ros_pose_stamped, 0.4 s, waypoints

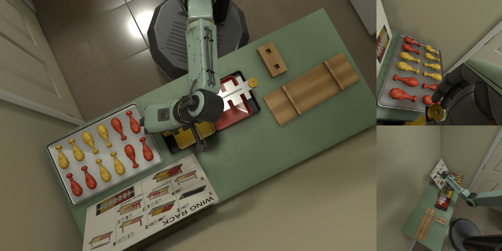R 640 77 1014, 0 0 -100, 33 -94 0, 32, tips 18 31 149, 31 81 150, 8 82 150, -13 50 76. Base. Camera 720 199 2028, -11 -5 -99, -31 95 -1
pose: {position: {x: 0.6401, y: 0.0767, z: 1.0135}, orientation: {x: 0.986, y: 0.168, z: 0.001, w: 0.002}}
gripper: {position: 0.0317}
thumb: {thumb_x: 0.0184, thumb_y: 0.0309, thumb_z: 0.1486}
index: {index_x: 0.0309, index_y: 0.0811, index_z: 0.1497}
middle: {middle_x: 0.0084, middle_y: 0.0823, middle_z: 0.1496}
ring: {ring_x: -0.0134, ring_y: 0.0497, ring_z: 0.0762}
base: {forward: 0.0000, left: 0.0000, turn_left: 0.000}

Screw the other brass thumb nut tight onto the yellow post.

pose: {position: {x: 0.6401, y: 0.0768, z: 1.0154}, orientation: {x: 0.986, y: 0.168, z: 0.001, w: 0.002}}
gripper: {position: 0.0323}
thumb: {thumb_x: 0.0198, thumb_y: 0.0304, thumb_z: 0.1484}
index: {index_x: 0.0309, index_y: 0.0820, index_z: 0.1497}
middle: {middle_x: 0.0078, middle_y: 0.0820, middle_z: 0.1496}
ring: {ring_x: -0.0134, ring_y: 0.0481, ring_z: 0.0791}
